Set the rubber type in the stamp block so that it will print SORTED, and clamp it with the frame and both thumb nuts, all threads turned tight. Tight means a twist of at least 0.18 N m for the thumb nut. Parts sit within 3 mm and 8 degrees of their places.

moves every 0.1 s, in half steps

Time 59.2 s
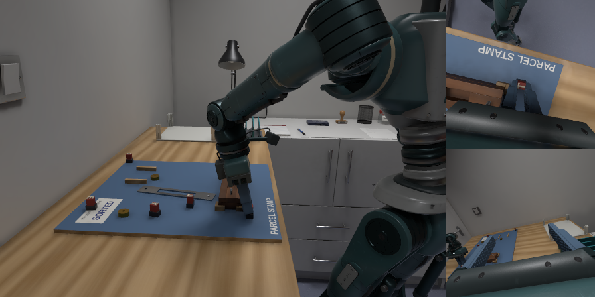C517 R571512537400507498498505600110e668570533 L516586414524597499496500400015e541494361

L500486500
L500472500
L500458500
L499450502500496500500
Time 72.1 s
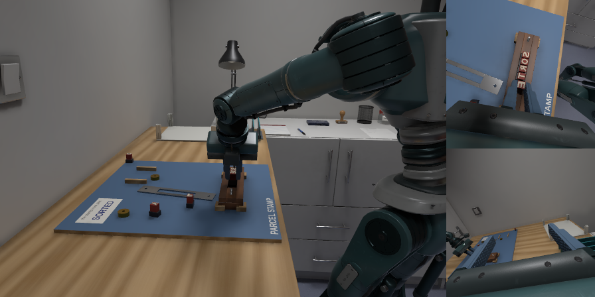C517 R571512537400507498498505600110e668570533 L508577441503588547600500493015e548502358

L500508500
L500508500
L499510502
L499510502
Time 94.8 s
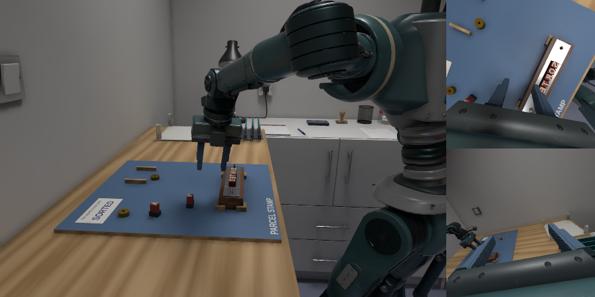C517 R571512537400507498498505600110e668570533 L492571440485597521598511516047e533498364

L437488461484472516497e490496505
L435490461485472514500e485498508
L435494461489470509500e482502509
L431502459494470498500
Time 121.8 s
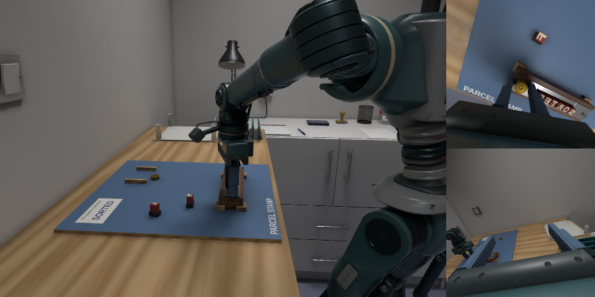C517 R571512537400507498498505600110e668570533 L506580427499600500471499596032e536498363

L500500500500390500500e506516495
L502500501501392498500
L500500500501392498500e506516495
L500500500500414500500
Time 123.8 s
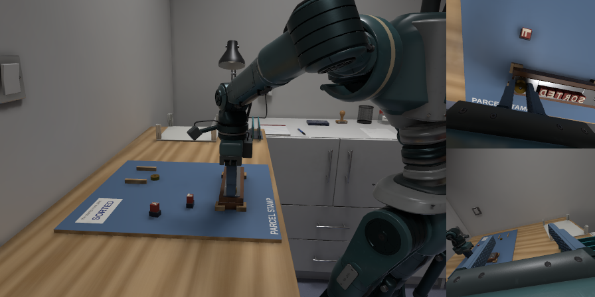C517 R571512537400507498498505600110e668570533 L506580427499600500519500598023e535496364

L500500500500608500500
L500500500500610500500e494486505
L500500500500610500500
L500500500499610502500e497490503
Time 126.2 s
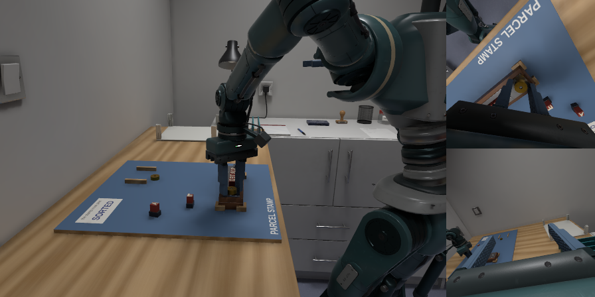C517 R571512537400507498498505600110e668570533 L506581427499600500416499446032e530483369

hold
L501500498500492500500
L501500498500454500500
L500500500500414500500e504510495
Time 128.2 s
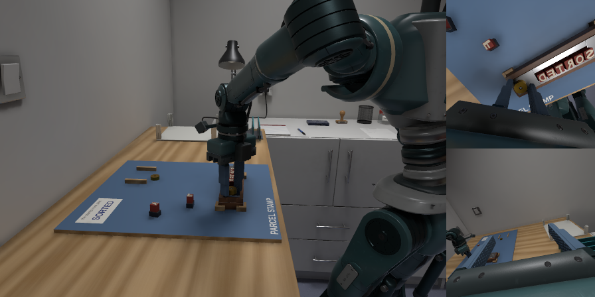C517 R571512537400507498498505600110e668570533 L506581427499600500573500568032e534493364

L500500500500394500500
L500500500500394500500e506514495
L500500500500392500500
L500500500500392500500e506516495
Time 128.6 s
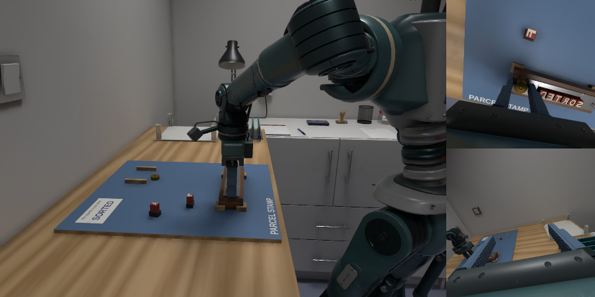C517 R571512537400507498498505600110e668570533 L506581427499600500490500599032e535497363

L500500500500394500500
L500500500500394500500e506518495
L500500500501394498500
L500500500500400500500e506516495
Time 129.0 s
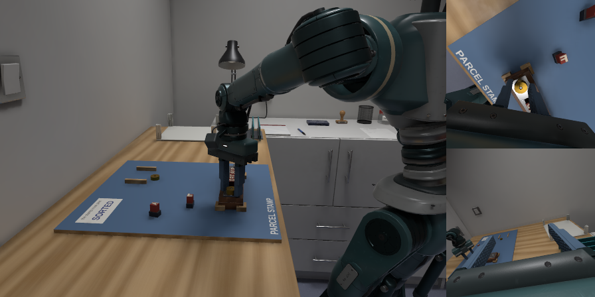C517 R571512537400507498498505600110e668570533 L506581427499600500421499561032e536500362

L500500500500436500500
hold
hold
L500500500500500500488
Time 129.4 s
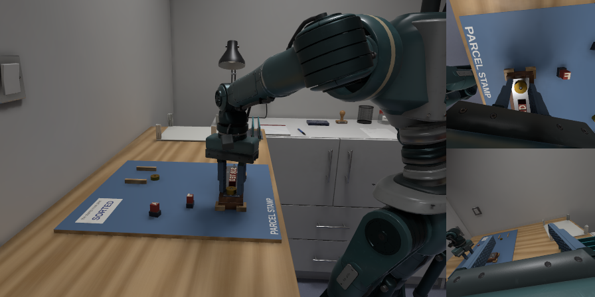C517 R571512537400507498498505600110e668570533 L506581427499600500407499537032e537502362

hold
hold
hold
L500500500500508500500
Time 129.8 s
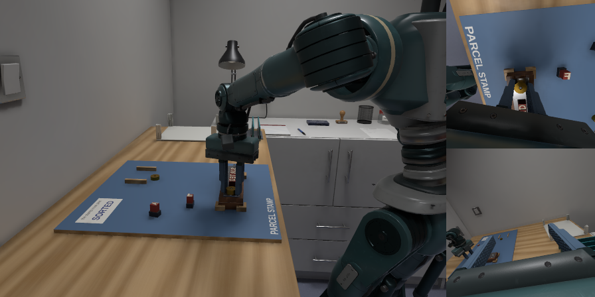C517 R571512537400507498498505600110e668570533 L506581427499600500407499536024e537502362

L500500500500542500500
L500500500500580500500e494488505
L500500500500598500500
L500500500500600500500e495486503
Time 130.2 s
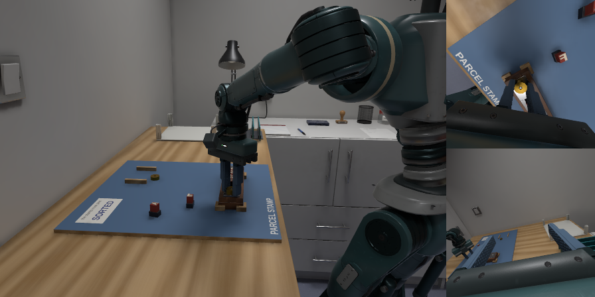C517 R571512537400507498498505600110e668570534 L506581427499600501437499578024e536499363

L500500500499600502500
L500500500499600502500e497488501
L500500500500600500500
L500500500500600500500
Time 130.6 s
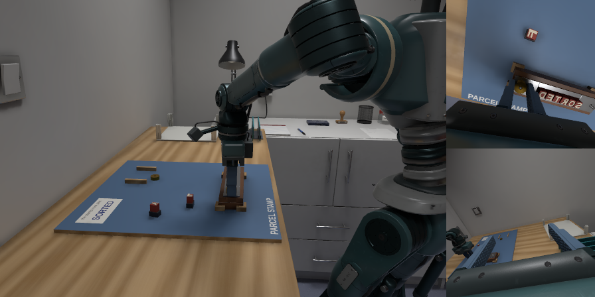C517 R571512537400507498498505600110e668570533 L506581427499600501507500600024e535496363

L500500500500602500500e494490506
L500500500500600500500
L500500500500600500500
L500500500500600500500e497490501
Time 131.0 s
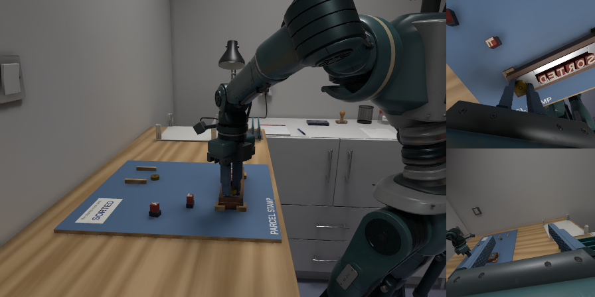C517 R571512537400507498498505600110e668570533 L506581427500600501575500567024e534493365

L500500500499600502500
L500500500499598502500
L500500500500600500500e497490503
L500500500500600500500
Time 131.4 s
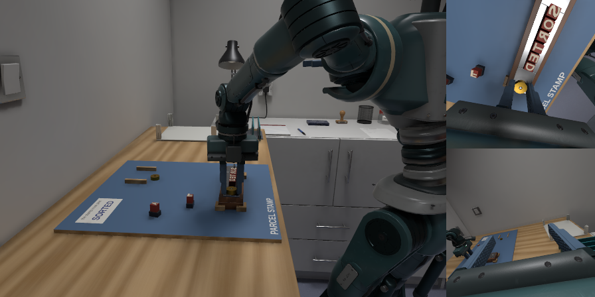C517 R571512537400507498498505600110e668570533 L507581427499600500600501496024e533491365

L500500500500600500500
L500500500500600500500e497490503
L500500500499602502500
L500500500499600502492
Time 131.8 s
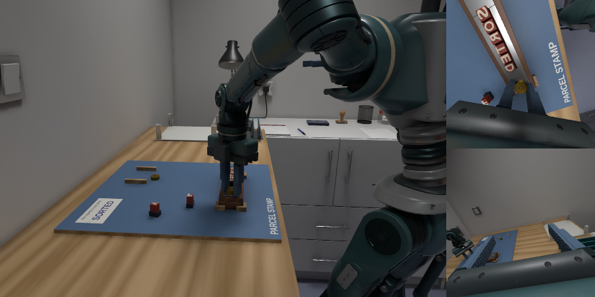C517 R571512537400507498498505600110e668570533 L507581427499600500569501428024e532488367

L500500500500592500500e496492505
L500500500500582500500
L500500500500568500500
L500500500500556500500
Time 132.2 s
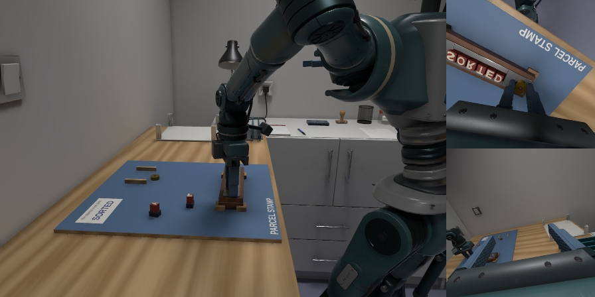C517 R571512537400507498498505600110e668570533 L507581427499600500514501401024e531486368

L500500500500544500500
L500500500500536500500e500502500
L500500500500520500500
L500500500500508500500
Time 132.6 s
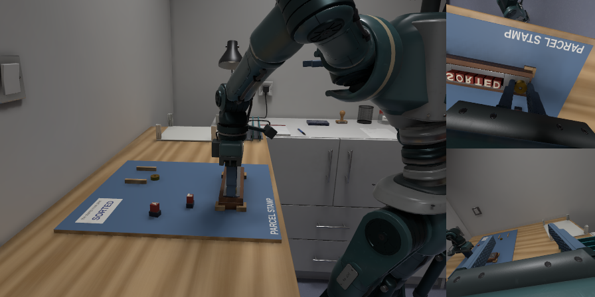C517 R571512537400507498498505600110e668570533 L507581427499600500489500401025e531486368

hold
hold
L500500500500510500500
L500500500500520500500
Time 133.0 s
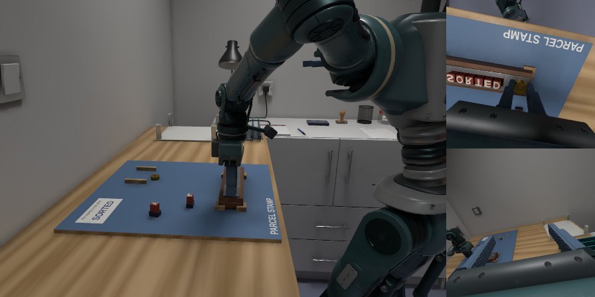C517 R571512537400507498498505600110e668570533 L507581427499600500488500401025e531485368

L500500500500522500500
L499500502500522500500
L499500502500522500500
L500500500500524500500
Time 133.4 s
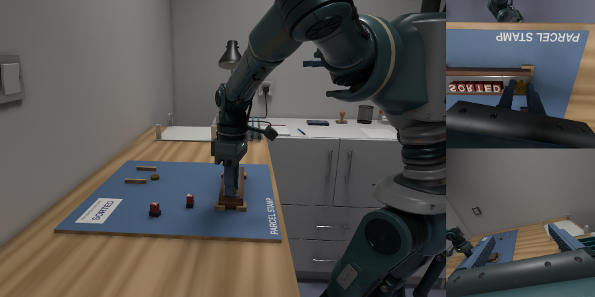C517 R571512537400507498498505600110e668570533 L507581427499600500470500405024e531485368

L500500500500522500500
L500500500500522500500
L500500500500522500500
L500500500500522500500
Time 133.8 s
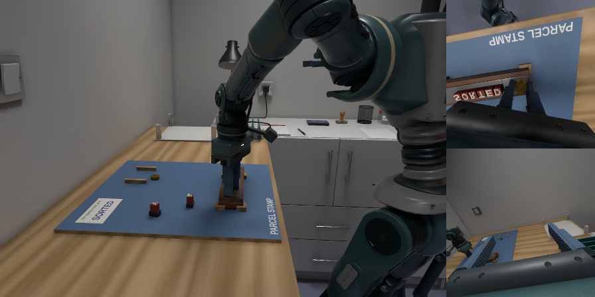C517 R571512537400507498498505600110e668570533 L506581427499600500453500412023e530484369

L500500500500520500504
L500500500500522500500e501504498
L500500500500524500500
L500500500500494500500
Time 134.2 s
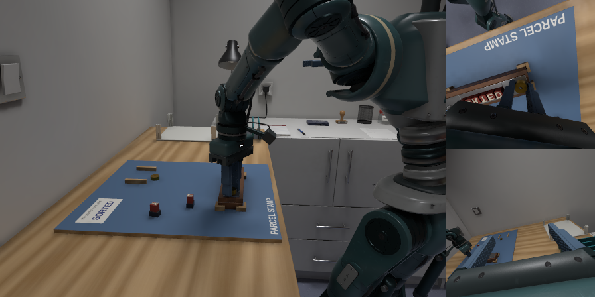C517 R571512537400507498498505600110e668570533 L506581427499600500440500420024e530484369

hold
hold
hold
hold
L500500500500500500515
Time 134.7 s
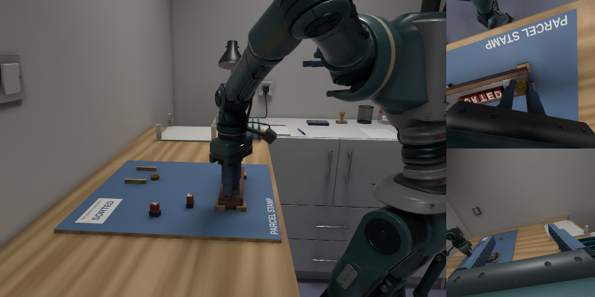C517 R571512537400507498498505600110e668570533 L506581427499600500446500416023e530484369

hold
hold
hold
hold
hold
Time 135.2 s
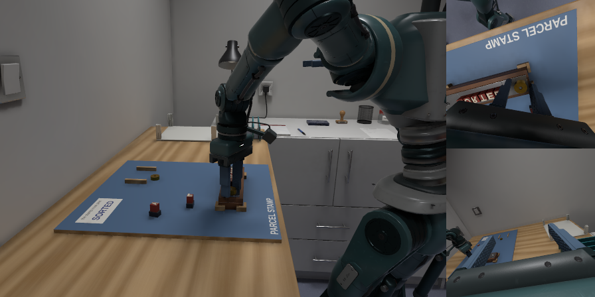C517 R571512537400507498498505600110e668570533 L506581427499600500446500416038e530484369

L500490500
L499478502
L491468508501496503500
L478464516501490504503
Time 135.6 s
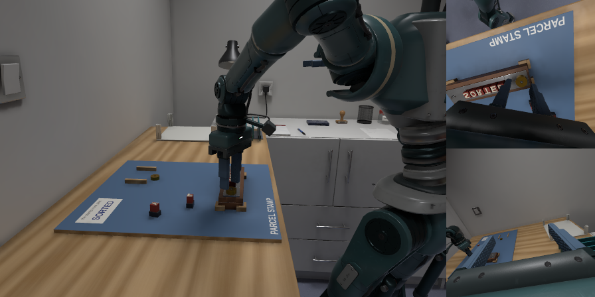C517 R571512537400507498498505600110e668570533 L506577428498600501447500415038e532483368

L459468531501480509500
L440478544503472511500
L432484550504468514500
L429486551506468514500
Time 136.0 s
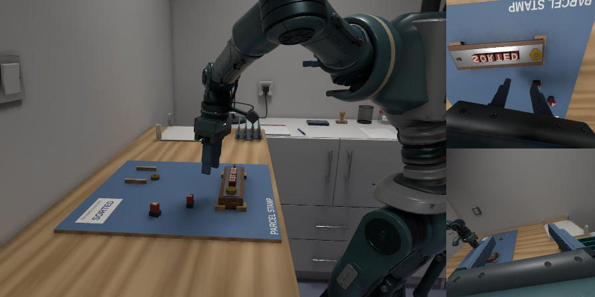C517 R571512537400507498498505600110e668570533 L492570438489599502467498406041e525486372

L430486549506468514500e454530525
L429488551507468513503e453534529
L429498553505468504500e446536540
L429508551504468495500e443538549
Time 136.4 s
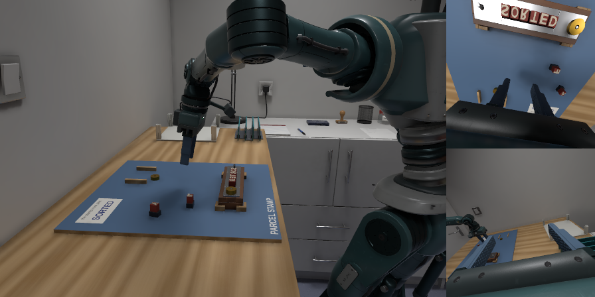C517 R571512537400507498498505600110e668570533 L476569450483599502492501400044e514494379

L429514551504468489500e442542557
L431516554502468486500
L431518554502468486500
L432520550500470485500
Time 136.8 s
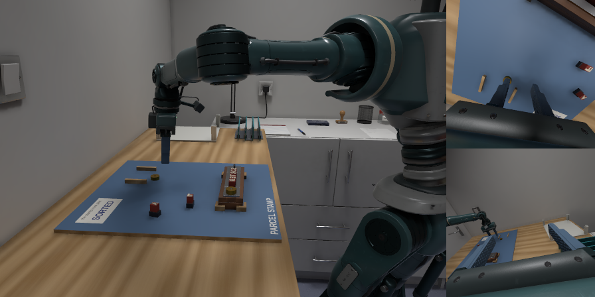C517 R571512537400507498498505600110e668570533 L461573461494600500517501401044e501504394

L443524541499476489500
L457528531498480493500
L476526516499488496500
L490520505
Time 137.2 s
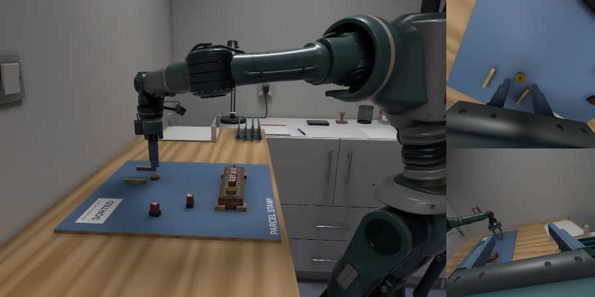C517 R571512537400507498498505600110e668570533 L453578467500600499529499404044e496511406

L498512499
hold
hold
hold
L500506500500500500497
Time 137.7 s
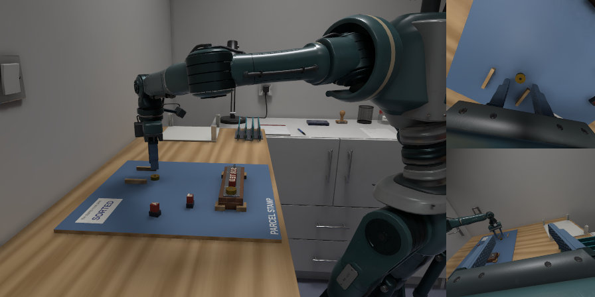C517 R571512537400507498498505600110e668570533 L453579467499600499529499404044e496511407

L500516500500500500494
L502526501
L502530501499500502500
L500530500
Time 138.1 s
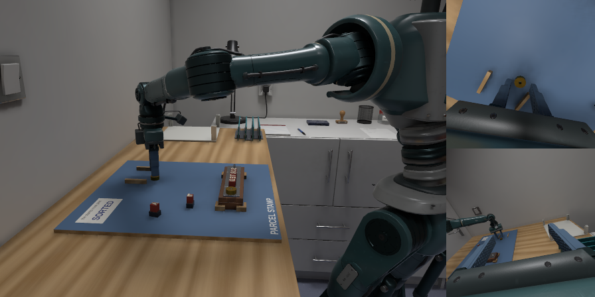C517 R571512537400507498498505600110e668570533 L453585467498600499529499404038e496512407

L499528502
L499520502
L500510500
L501504498
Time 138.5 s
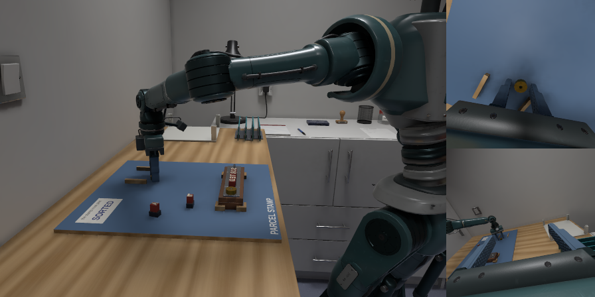C517 R571512537400507498498505600110e668570533 L453589467498600499528499404038e495514408

hold
L500500500
L500500500500500500483
hold
hold
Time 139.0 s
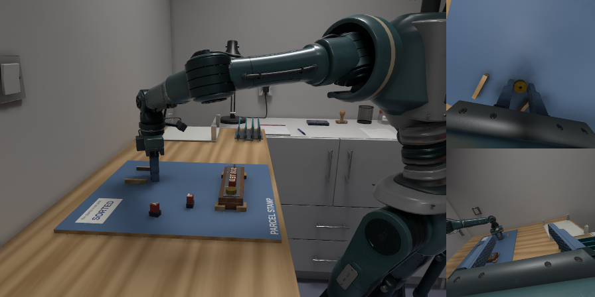C517 R571512537400507498498505600110e668570533 L453589467498600499528499404025e495514408

hold
hold
L500500500500500500496
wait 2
L500488500
L500474500
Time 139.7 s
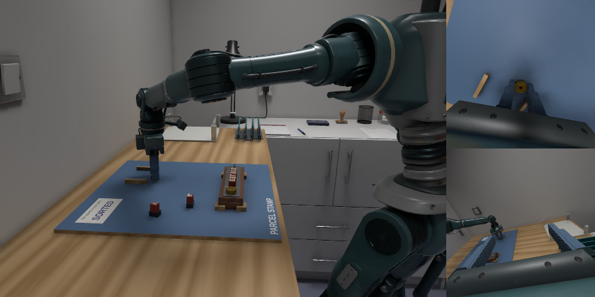C517 R571512537400507498498505600110e668570533 L453587467498600499528499404024e495513408

L500456500
L502446501
L508450500501494503500
L518462502503486505500
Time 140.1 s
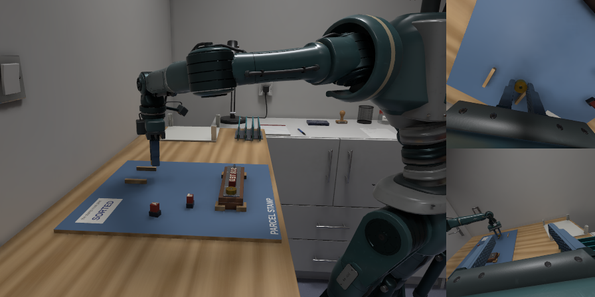C517 R571512537400507498498505600110e668570533 L454577467497600500532501405024e496511405

L531474501506476508500
L539486502507468511500
L542490501507466511500
L544490501507466511500
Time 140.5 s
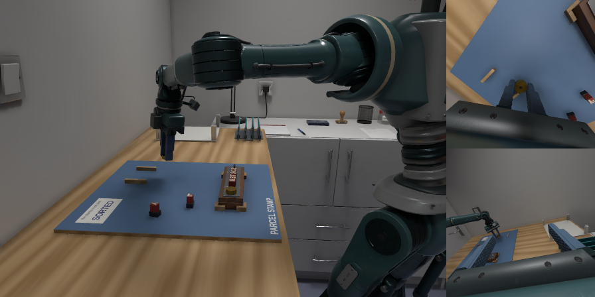C517 R571512537400507498498505600110e668570533 L463573468488599504553510416024e499506398

L544490501510466509500
L543492503512466510500
L543492503512466510500
L544490501512464510500
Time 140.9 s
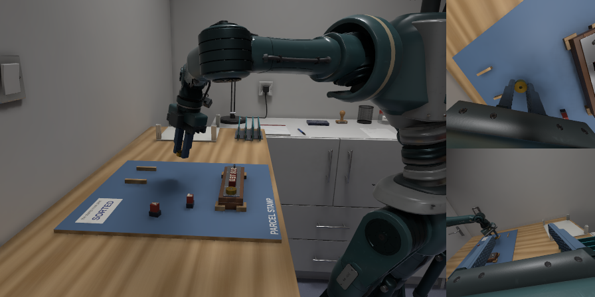C517 R571512537400507498498505600110e668570533 L473571468479597509571522433024e502502393

L542490501512466508500
L544492501513466506500
L543496503510466501500
L543502503506466494500
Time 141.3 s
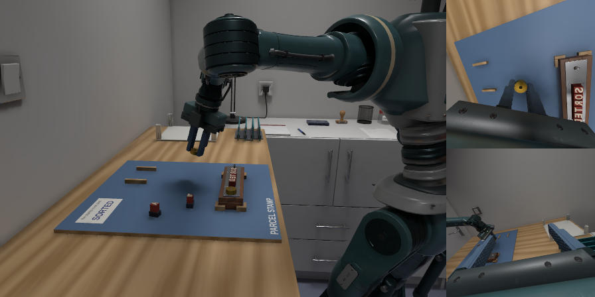C517 R571512537400507498498505600110e668570533 L483570468473596511585529456024e504500389

L543506503504466487500
L543506503503466484500
L543506503503466484500
L546508502500466485500
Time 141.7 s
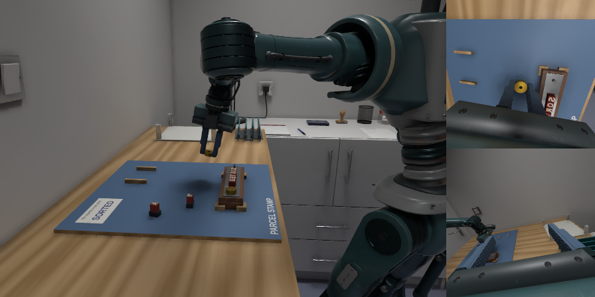C517 R571512537400507498498505600110e668570533 L491571469481598508595520478024e503501391

L546508502500466485500
L543508503500466485500
L543508503498466485500
L543508503498466485500
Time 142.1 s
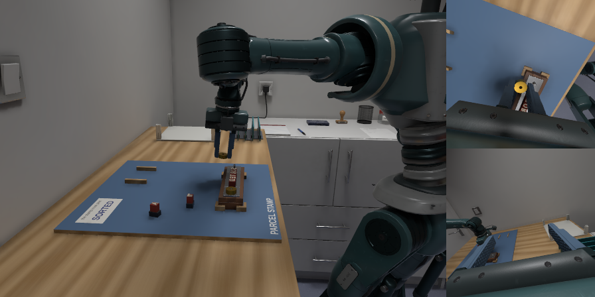C517 R571512537400507498498505600110e668570533 L502573469492600503599508507024e502503394

L539510502498468487500
L535512501497472489500
L525512501498482493500
L510510501499492496500
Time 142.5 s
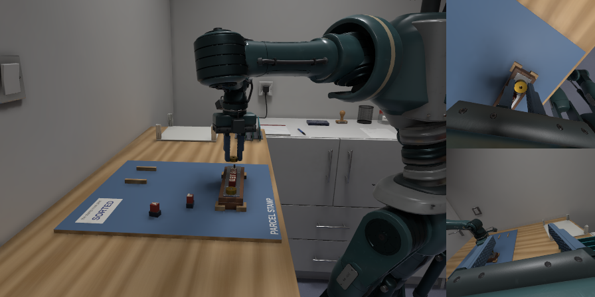C517 R571512537400507498498505600110e668570533 L509576470498600501597501524024e500505396

L504506501
L500502500500500500500
L500500500
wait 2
L500502500
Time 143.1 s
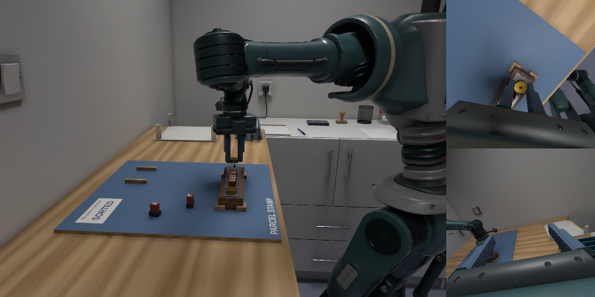C517 R571512537400507498498505600110e668570533 L509576470499600501597501525024e500505396

L503504499
L503508499
L500508500
L500508500
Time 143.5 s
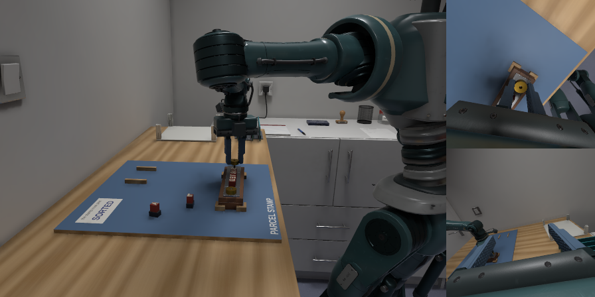C517 R571512537400507498498505600110e668570533 L509577470499600501597501525024e500505396

L500508500
L500508500
L500508500
L500506500
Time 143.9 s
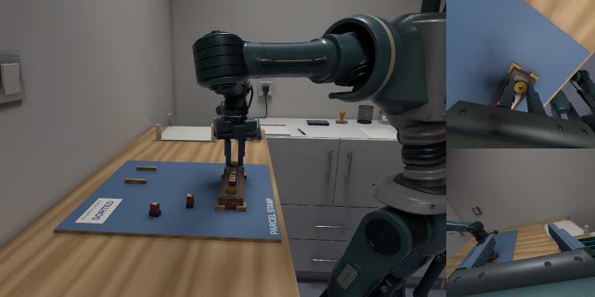C517 R571512537400507498498505600110e668570533 L509579469499600501597501524024e500506397

L500504500
L500500500
hold
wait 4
L500500500500542500500
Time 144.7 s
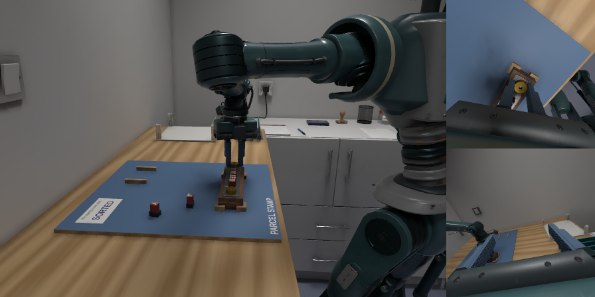C517 R571512537400507498498505600110e668570533 L509579469499600501598501520024e500506397

L500500500500582500500
L500500500500594500500
L500500500499598502500
L500500500499598502500
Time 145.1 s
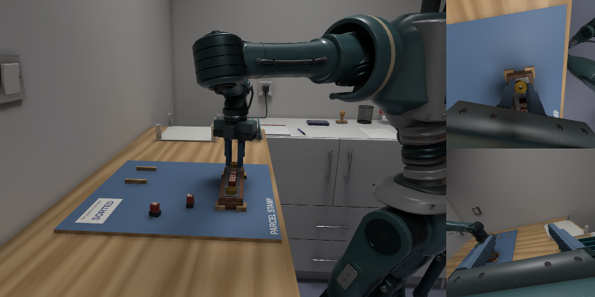C517 R571512537400507498498505600110e668570533 L509579469499600501591501458023e500506397

L500500500500598500500
L500500500500598500500
L500500500500598500500
L500500500500598500500
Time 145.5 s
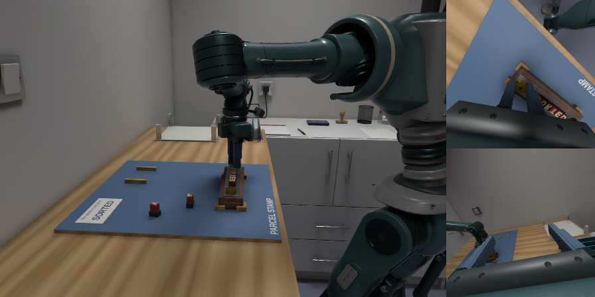C517 R571512537400507498498505600110e668570533 L509579469499600501528501404023e500506397

L500500500499596502500
L500500500499596502500
L500500500500598500500
L500500500500600500500
